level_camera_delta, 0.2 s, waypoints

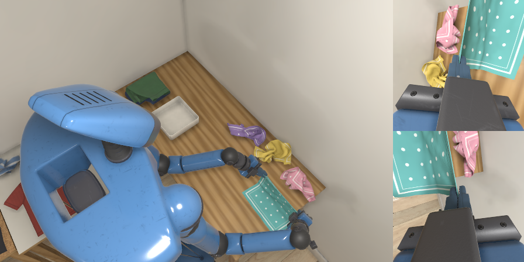R 378 1431 442, 25 73 63, 65 -61 45, 6. L 243 1430 635, 72 69 -7, -64 62 -45, 2. Base. Camera 2378, -4 85 52, 100 5 0

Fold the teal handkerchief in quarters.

R498507499500502500495 L501506502500502500498 B500500500
